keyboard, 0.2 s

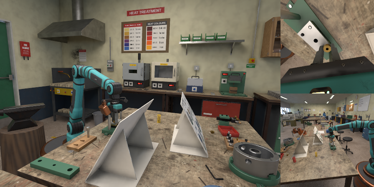R -168 372 1059, 1 100 0, 70 -1 -71, 24. Base. Camera 445, 0 17 99, 100 -2 0

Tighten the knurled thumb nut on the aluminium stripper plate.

> e24 x24
